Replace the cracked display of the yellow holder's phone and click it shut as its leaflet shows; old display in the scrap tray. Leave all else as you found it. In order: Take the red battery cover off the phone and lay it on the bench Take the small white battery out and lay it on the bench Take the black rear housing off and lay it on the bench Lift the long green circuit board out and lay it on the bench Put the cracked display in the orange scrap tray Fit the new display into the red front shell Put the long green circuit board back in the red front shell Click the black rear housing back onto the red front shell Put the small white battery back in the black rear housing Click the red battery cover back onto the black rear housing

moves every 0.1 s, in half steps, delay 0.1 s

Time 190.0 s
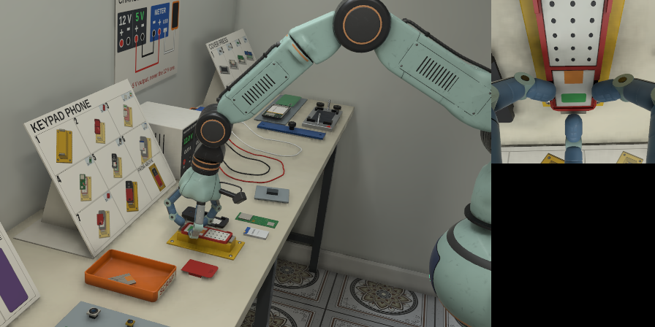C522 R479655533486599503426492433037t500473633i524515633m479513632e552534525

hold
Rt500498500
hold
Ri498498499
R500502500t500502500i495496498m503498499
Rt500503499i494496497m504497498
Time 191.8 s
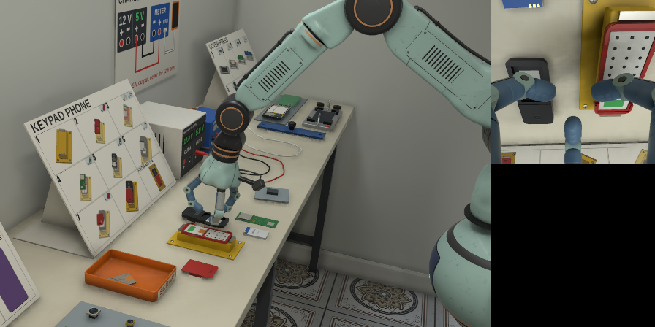C522 R491651545487599503426492433038t500473632i524514632m477514632e558525531

R570508566
R565508564501500497500
R553510552502500496500
R541510539
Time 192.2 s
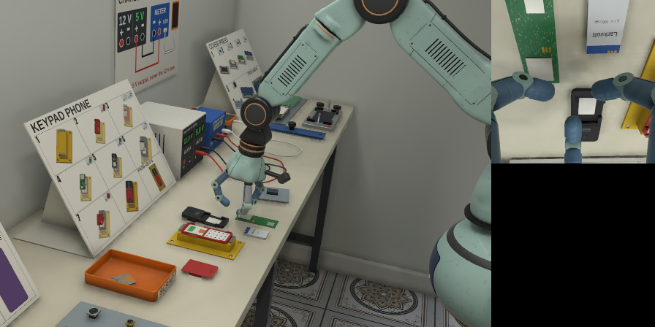C522 R506652559488599503426493433039t500472632i524514633m476514633e564521539

R521506520
R507502508
hold
hold
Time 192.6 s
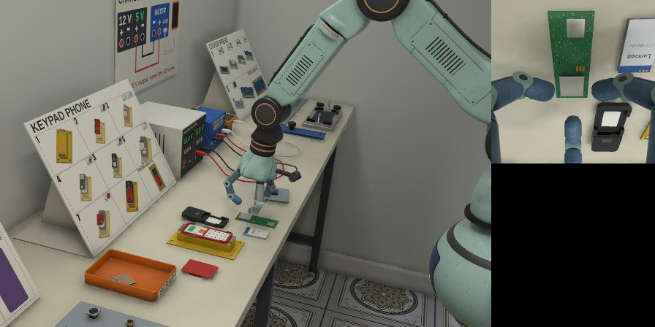C522 R512654564489599503426494432039t500472632i524514633m476514633e565521542

R492516502
R486532504
R489534502
R496526500
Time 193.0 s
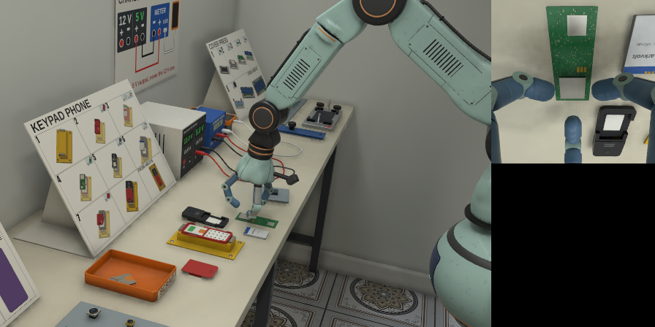C522 R510657565490599503426495432039t500472632i524514633m476514633e563524543

R500514500
hold
hold
Rt500505500i495497500m505497500
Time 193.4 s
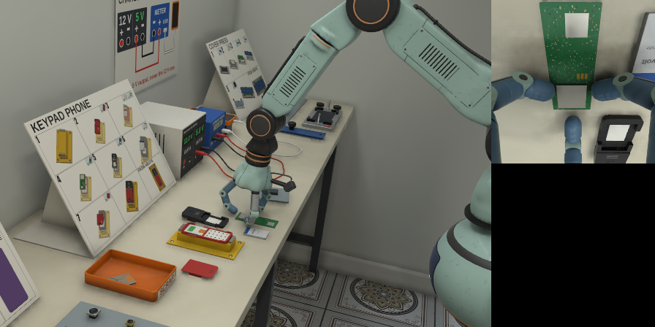C522 R510661565490599503426495432039t500472632i524514633m476514633e562526543

hold
Rt500505500
Rt500503500i497498499
Rt500499499i497498498m502499498
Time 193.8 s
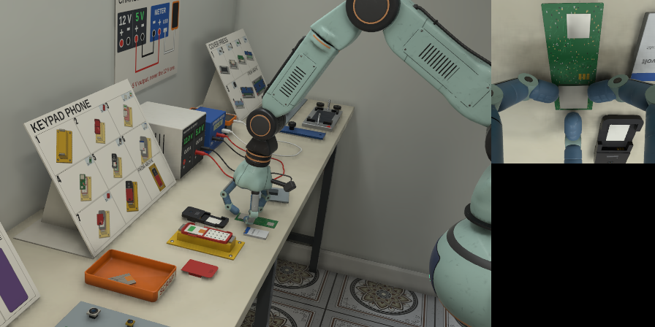C522 R510661565490599503426495432030t500476633i520512633m481511633e562526543

Rt500501498i494496496m505497497
Rt500504497i492495495m507496496
Ri494495496
R500498500t500507497i494493497m504498498
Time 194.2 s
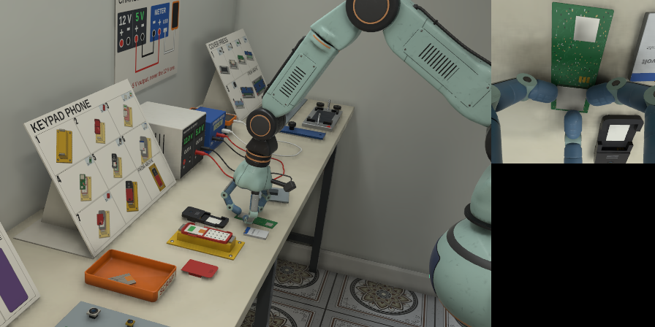C522 R510661565490599504426495432025t500475632i517513632m486508630e562526543

R500494500
R500490500t500507497m502499500
R500486500t500506498i497492497m500500501
R500486500t500505498i498492498m498501502
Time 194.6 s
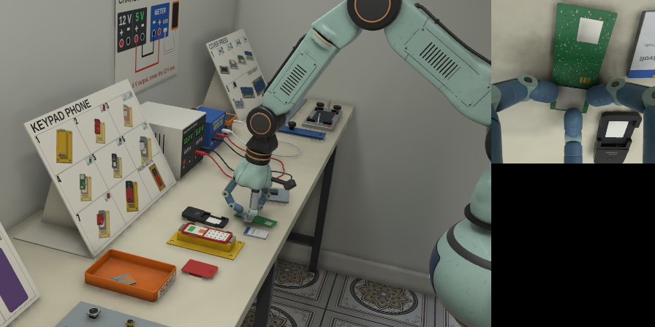C522 R510659565489599504426495432022t500476633i517513633m489506629e562526543

Rt500503498i499493498m497502502
Ri499495498m497502502
Rt500502498i499496498m497502501
Rt500502499i499497498
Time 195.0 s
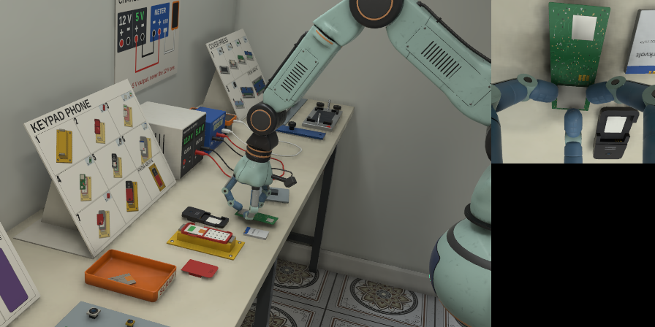C522 R509658565489599504426495432025t500476633i518512634m486508631e563524543

R498488497m498501501
R492464491
R477456472t500504498i497496498m501499500
R453468446503498501500m502499499
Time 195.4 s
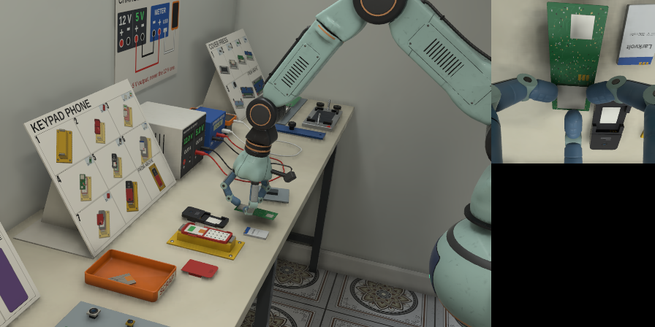C522 R508653563489599504426495433027t500475633i519512633m484509632e564522542

R436484429505498501500i497495498
R429494421505498501500
R428498419505498501500
R429500418505498501500
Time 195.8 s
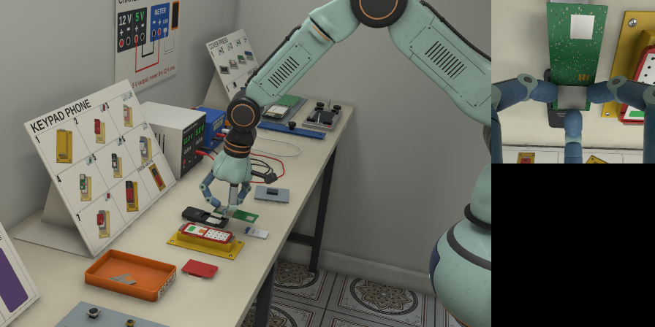C522 R494650548489599507427497431026t500476633i519512633m486508631e561523533

R436502426504498502500
R447506441504498502500m499500500
R466508462
R485504483
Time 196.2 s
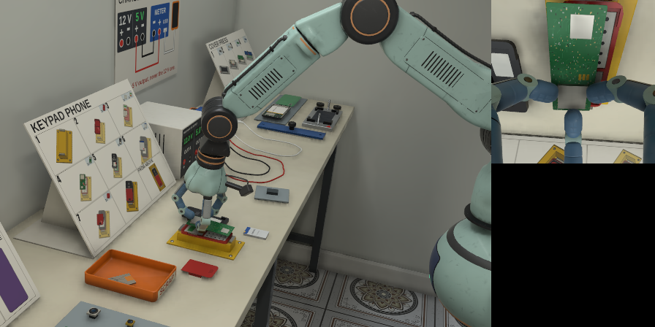C522 R482650534488599510428499430026t500476633i519512634m486508631e554529524

hold
hold
hold
R501504502497498499500m501500500
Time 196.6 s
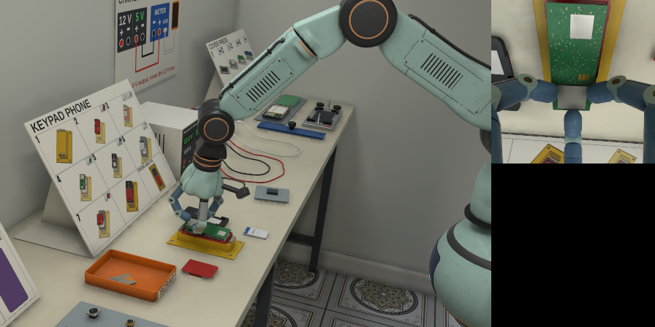C522 R481651533488599510428498430026t500476633i519512634m485508631e553531522

R499508503496496498500
R498510501
R500506500
R502504499
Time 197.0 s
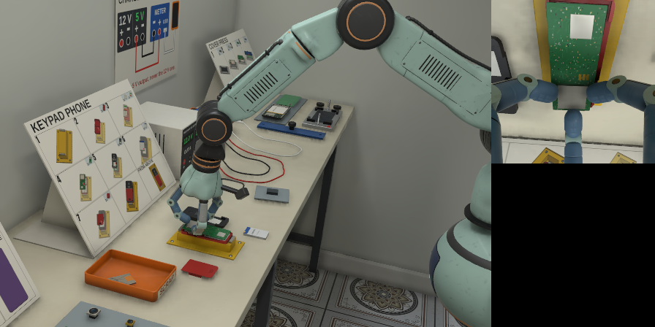C522 R481652533489599508430498429026t500476633i519512634m486508631e553532523

R504502500
R502504499498500497500m499500500
R500504500498500492500
R499504498
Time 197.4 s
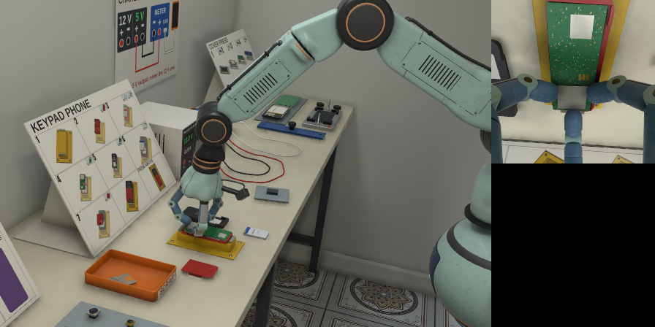C522 R481653533490599508430499429026t500476633i519512634m486508631e552532523

R498500497499502498500
R499500498495500503500
R500502500491500505500t500502499i498496498
R501500502493500504500t500501500i499499500
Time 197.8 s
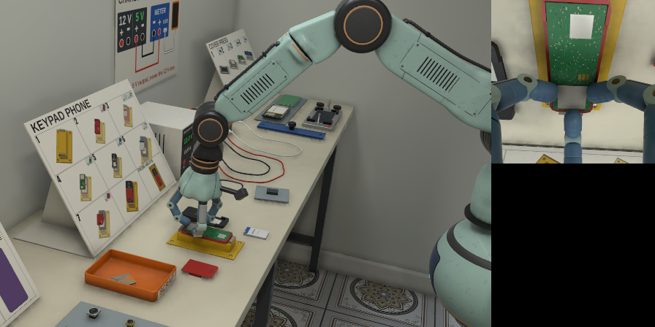C522 R481653532491599505429497429026t500476633i519512634m485508631e552533524

Rt500499500i501501500m499501500
R500500500t500497500i503502500m497502500
Rt500495500i504503500m496502500
Rt500498500i503502500m494503501
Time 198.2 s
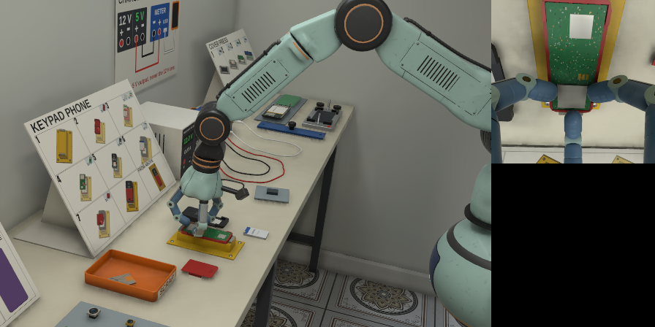C522 R481653532490599503429495429030t500474633i521513634m484509631e552533525

Ri502500499m495503501
hold
Rt500501500
Rm499501501
hold
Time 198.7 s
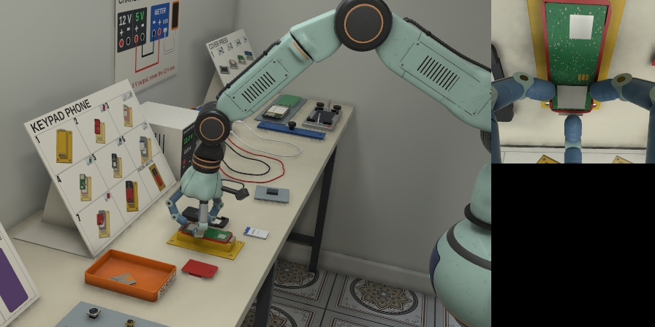C522 R481653532490599503429495429037t500473633i523513633m478513632e552533525

hold
R500482500m499500500
R500464504t500495500i505503500m494503500
R504470535502502508500t500492505i509505506m490505506
R505488569505504516500t500492505
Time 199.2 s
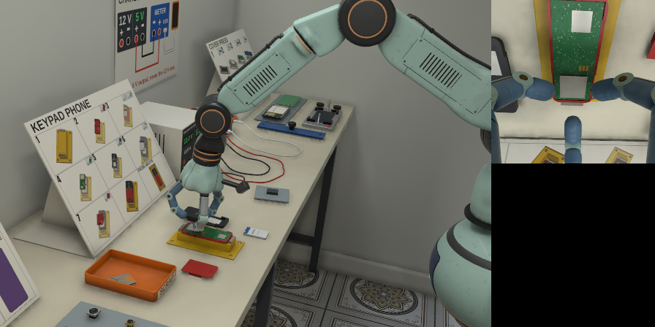C522 R481649534489599503429494429042t500470633i526515633m475514633e554531525

R508500593505506520500
R507502600506506522500
R507512584507506519500t500498500
R506520561506504515500t500499500
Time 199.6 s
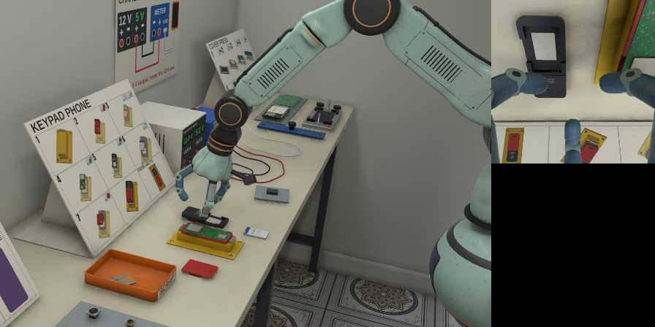C522 R482649553474596508428486432057t500464638i532518639m468518638e558527533

R505516532
R502506511501502502500
R500500500
hold
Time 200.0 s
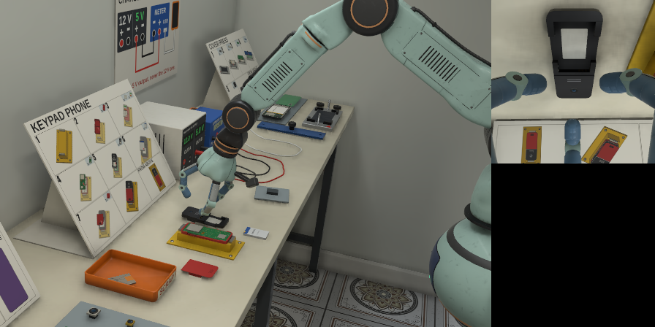C522 R483651559470595510428484433057t500463638i532518639m468518638e558527537

hold
hold
R491514501
R486528504
R489530502
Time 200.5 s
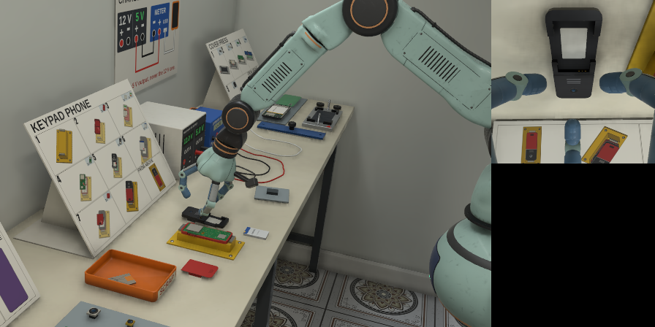C522 R482652559470595510427484433057t500463638i532518639m468518638e558529537

R496524500t500501499i499499498m502500498
R500514500t500503499i497498499m503499499
Rt500501498i499500498m501500498
R500502500t500502499i497499499m503498499
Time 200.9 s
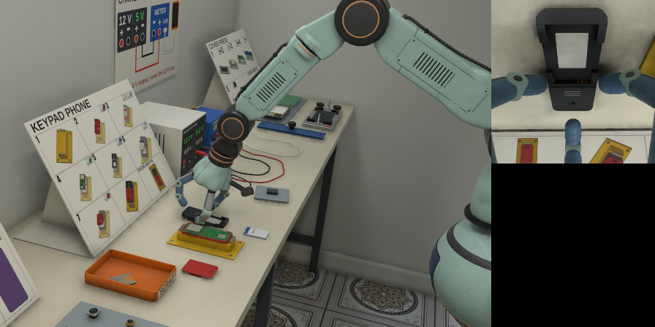C522 R481657560470595510427484433055t500465637i531517637m469518637e555533537

Rt500504499i494497498m506497498
Rt500508497i490494496m510494496
R500502500t500506498i493496497m507496497
Rt500502499i498497499m500500499
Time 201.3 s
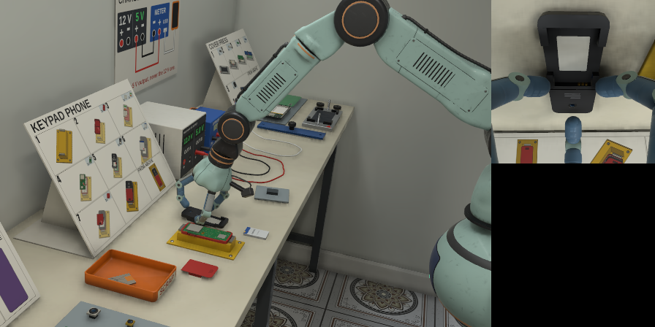C522 R481657560470595510427484433046t500468636i527517636m475514635e555533537

Rt500502499i498495498m498501501
Rt500504498i495493493m501499496
Rt500507494i494492493m504498495
R500498500t500509494m504497495
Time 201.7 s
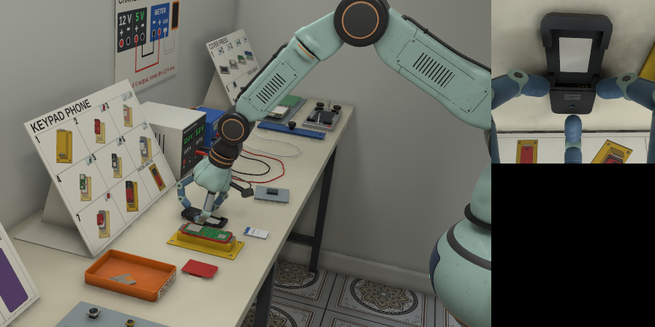C522 R481658560470595510427484433045t500467636i526518635m477513633e555533537

R500494500
R500490500t500509496i492490495m502499499
R500486500t500509496i491489494m502499499
R500486500
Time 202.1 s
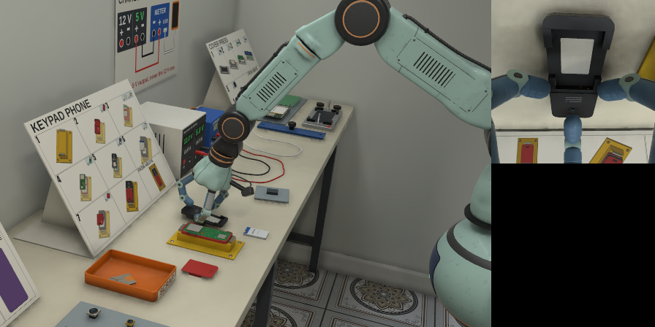C522 R481657560470595510427484433042t500468633i527519633m481511629e556532537

Rt500510495i490487493m503499499
hold
hold
R500486500
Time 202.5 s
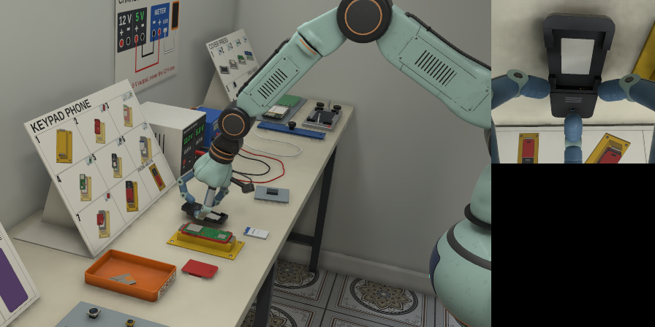C522 R481655560470595510427484433040t500468633i526519633m484510628e556531537

R501468497t500510496i492487494m499500501
R502452487t500509496
R504448470501498497500i493487495m498501501
R504460440501498495500
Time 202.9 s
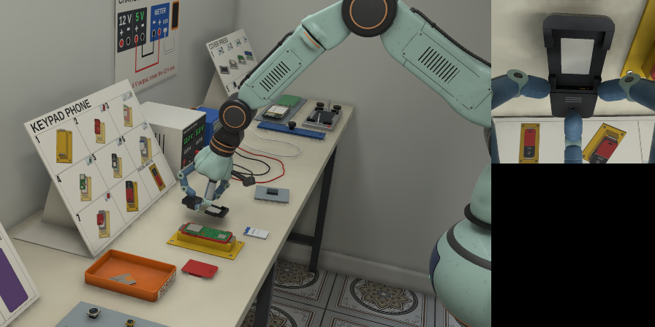C522 R481649558470595510427484433040t500468633i526519633m484510628e559527536

R505478414504498491500
R508498403504498491500
R508512405504498491500
R505528432i492487494m501499500
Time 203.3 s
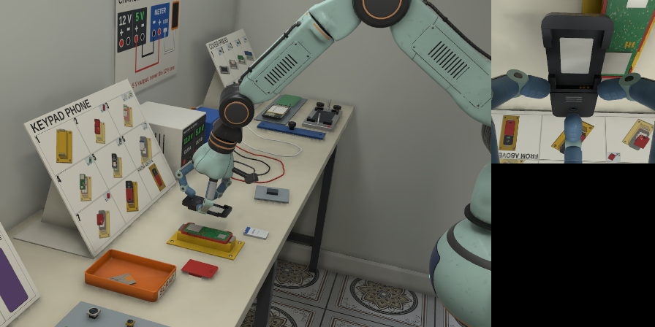C522 R482643542475596512428489432041t500468633i527519634m482510629e560522527

R502540464500500496500
R501528486
hold
hold
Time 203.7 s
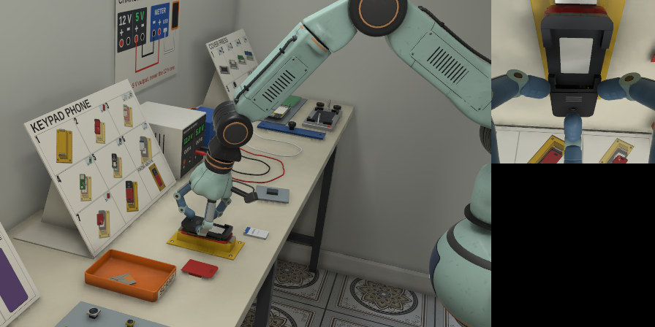C522 R483650532478597513428493431040t500468633i527518634m483510629e556525522

hold
R500504500i493487494m499501500
R498506501501498502500
R498506501
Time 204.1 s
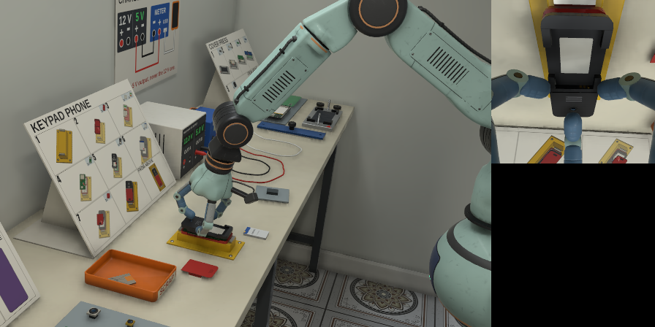C522 R483650532478597513428492431040t500468633i527518634m483510629e556526522

R500506500
hold
R501502502498500501500
R502502503492500502500i491487493m501499499
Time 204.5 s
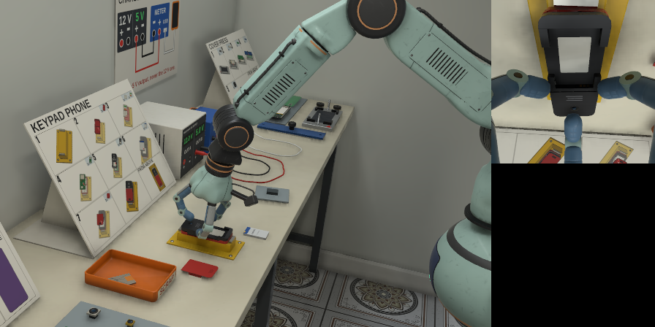C522 R483651532477597513428492431041t500468634i528518634m482510629e556526522

R502502503486500504500
R501502502490500503500
R502502499497500502500
R500504500498500497500
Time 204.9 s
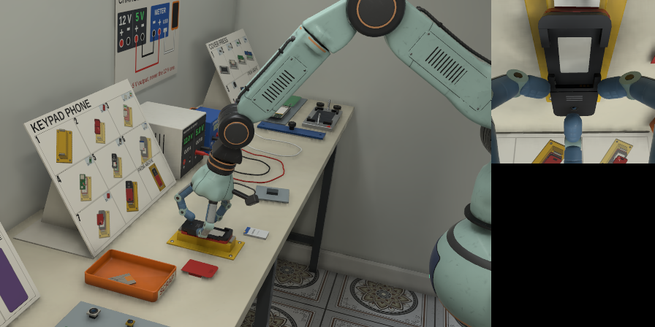C522 R483652532475597506429486431041t500468634i528518634m483510628e557526524

R500506500498500492500
R500506500
R500508500
R500506500i491487495m499500501
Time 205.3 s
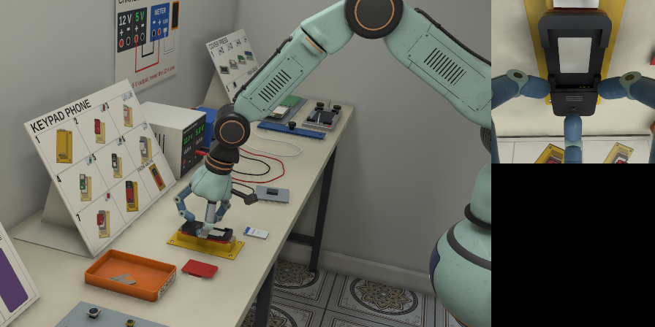C522 R483652532478597505428488432041t500468633i528518633m483510628e556527524

R500502500
R500498500
R500496500
R500496500
hold
